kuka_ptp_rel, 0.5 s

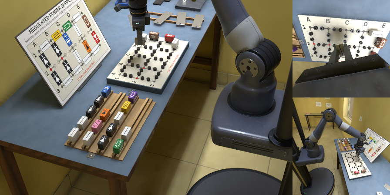R joints 21 44 72 0 64 -41, 545 -187 104, 0 0 -100, 34 -94 0, 19. Torso joints 520. Base. Camera 6 1090 909, 30 -72 -62, -94 -35 -4

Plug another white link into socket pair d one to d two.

PTP_REL {A1 7.67, A2 6.55, A3 -8.47, A4 0.15, A5 1.82, A6 10.06}
GRIP(9.7)
